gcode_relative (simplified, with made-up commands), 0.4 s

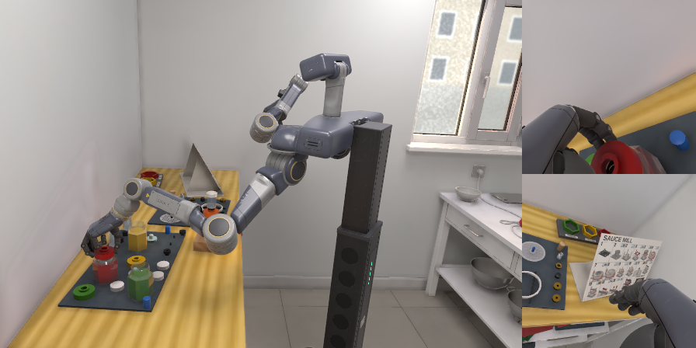R 415 -265 402, 0 0 -100, 100 0 0, 96, tips 15 -12 123, 21 106 124, 4 106 125, -13 107 122, -28 104 102. L 519 563 107, 0 -1 -100, -68 -73 1, 52, tips 16 -11 124, 24 -78 125, 7 -78 125, -10 -41 57, -22 -41 52. Base. Camera -458 1273 739, 49 -82 -30, -85 -52 6

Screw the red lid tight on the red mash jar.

T2 G91 G1 X-0.2 Y-1.2 Z-1.6 A-0.1 B0.3 C-40.4 S37.7
T2 M100 (ring) -0.3 -1.2 -0.5
T2 M100 (little) -0.5 -1.3 -1.2
